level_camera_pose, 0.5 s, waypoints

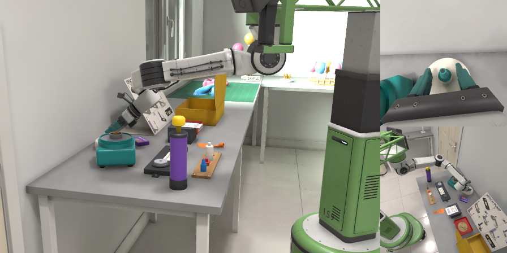R -336 458 1646, -77 64 2, 3 0 100, 58. Base. Camera 537, 0 26 97, 100 -1 0
R416614661423564502503500600058 B500500500

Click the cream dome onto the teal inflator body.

R416619661423564502503500600058
